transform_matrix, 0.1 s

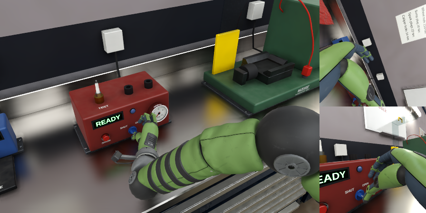R 765 16 94, 86 -13 -50, 26 -73 63, 43, tips 15 12 146, 23 70 143, 6 70 144. L 561 436 447, 50 -86 11, -85 -46 25, 118, tips 15 27 141, 23 -110 144, 6 -110 144. Camera 166 280 649, 70 -41 -58, -52 -85 -2
right matrix: 0.445 0.263 0.856 0.765 0.674 -0.727 -0.127 0.016 0.590 0.634 -0.501 0.094; gripper: 0.043; thumb: 0.015 0.012 0.146; index: 0.023 0.070 0.143; middle: 0.006 0.070 0.144
left matrix: 0.166 -0.851 0.498 0.561 0.222 -0.460 -0.860 0.436 0.961 0.253 0.113 0.447; gripper: 0.118; thumb: 0.015 0.027 0.141; index: 0.023 -0.110 0.144; middle: 0.006 -0.110 0.144

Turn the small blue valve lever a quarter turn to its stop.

right matrix: 0.511 0.136 0.849 0.765 0.602 -0.761 -0.241 0.015 0.614 0.634 -0.470 0.070; middle: 0.006 0.069 0.143
left matrix: 0.165 -0.852 0.497 0.561 0.221 -0.459 -0.860 0.436 0.961 0.252 0.112 0.448
